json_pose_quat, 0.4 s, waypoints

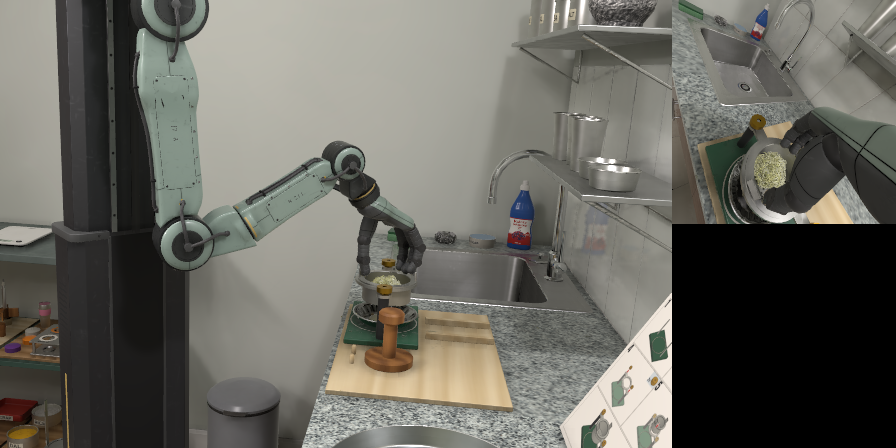R 190 441 1056, 0 0 -100, 21 98 0, 71, tips 19 11 149, 27 101 150, 5 101 150, -15 101 144. Base. Camera 1224 -584 1466, -74 63 -22, 64 77 5
{"arm": {"position": [0.190, 0.441, 1.056], "rotation": [0.000, -0.107, -0.994, 0.000], "gripper": 0.071, "thumb": [0.019, 0.011, 0.149], "index": [0.027, 0.101, 0.150], "middle": [0.005, 0.101, 0.150], "ring": [-0.015, 0.101, 0.144]}, "base": [0.000, 0.000, 0.000]}

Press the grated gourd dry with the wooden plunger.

{"arm": {"position": [0.226, 0.414, 1.092], "rotation": [0.001, -0.106, -0.994, 0.001], "gripper": 0.070, "index": [0.027, 0.100, 0.150], "middle": [0.005, 0.101, 0.149], "ring": [-0.016, 0.102, 0.145]}}
